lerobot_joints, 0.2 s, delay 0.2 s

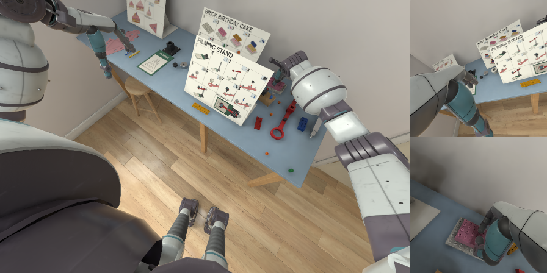R joints 73 27 -59 68 25 -64 64, 926 -196 36, 4 7 -100, 93 -38 1, 0, tips 24 43 133, 27 74 135, 9 55 93. L joints 16 57 30 136 61 -96 24, 494 449 346, 0 0 -100, -100 0 0, 119, tips 21 14 152, 30 -130 154, 6 -130 154. Torso joints 496. Base. Camera 162 19 679, 39 13 -91, 31 -95 0
{"right_j1.pos": 73.4, "right_j2.pos": 26.8, "right_j3.pos": -58.5, "right_j4.pos": 68.1, "right_j5.pos": 24.7, "right_j6.pos": -64.3, "right_j7.pos": 63.9, "right_grip.pos": 0, "right_thumb_x.pos": 24.4, "right_thumb_y.pos": 43.2, "right_thumb_z.pos": 133.1, "right_index_x.pos": 26.7, "right_index_y.pos": 73.6, "right_index_z.pos": 135.4, "right_middle_x.pos": 8.8, "right_middle_y.pos": 54.5, "right_middle_z.pos": 93.2, "left_j1.pos": 16.1, "left_j2.pos": 56.6, "left_j3.pos": 30.0, "left_j4.pos": 135.6, "left_j5.pos": 61.3, "left_j6.pos": -96.2, "left_j7.pos": 24.0, "left_grip.pos": 100, "left_thumb_x.pos": 21.4, "left_thumb_y.pos": 13.5, "left_thumb_z.pos": 151.9, "left_index_x.pos": 29.9, "left_index_y.pos": -129.6, "left_index_z.pos": 153.6, "left_middle_x.pos": 5.8, "left_middle_y.pos": -130.1, "left_middle_z.pos": 154.5, "t1.pos": 495.9, "forward.pos": 0.0, "left.pos": 0.0, "turn_left.pos": 0.0}

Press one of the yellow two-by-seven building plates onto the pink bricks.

{"right_j1.pos": 73.9, "right_j2.pos": 28.9, "right_j3.pos": -57.8, "right_j4.pos": 70.1, "right_j5.pos": 27.3, "right_j6.pos": -63.9, "right_j7.pos": 59.9, "right_grip.pos": 9, "right_thumb_x.pos": 24.6, "right_thumb_y.pos": 36.4, "right_thumb_z.pos": 133.2, "right_index_x.pos": 25.9, "right_index_y.pos": 80.2, "right_index_z.pos": 135.4, "right_middle_x.pos": 8.8, "right_middle_y.pos": 54.6, "right_middle_z.pos": 93.3, "left_j1.pos": 16.1, "left_j2.pos": 56.5, "left_j3.pos": 29.9, "left_j4.pos": 135.7, "left_j5.pos": 61.2, "left_j6.pos": -96.2, "left_j7.pos": 24.1, "left_grip.pos": 100, "left_thumb_x.pos": 21.4, "left_thumb_y.pos": 13.5, "left_thumb_z.pos": 151.9, "left_index_x.pos": 29.9, "left_index_y.pos": -129.6, "left_index_z.pos": 153.6, "left_middle_x.pos": 5.8, "left_middle_y.pos": -130.1, "left_middle_z.pos": 154.5, "t1.pos": 496.0, "forward.pos": 0.0, "left.pos": 0.1, "turn_left.pos": 0.0}
